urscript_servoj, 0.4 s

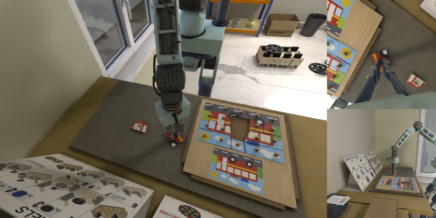R joints 7 45 18 98 -19 39 -26, 546 58 45, 1 1 -100, 72 -70 -1, 11. Torso joints 369. Base. Camera 825 151 576, -57 -25 -78, -32 94 -7
servoj([0.1217, 0.7912, 0.3071, 1.7087, -0.3247, 0.6852, -0.4501])
rq_move(236)
set_torso([0.369])
set_base([0.000, 0.000, 0.0000])

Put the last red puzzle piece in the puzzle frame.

servoj([0.1197, 0.7385, 0.3116, 1.7152, -0.2971, 0.7264, -0.4203])
rq_move(255)
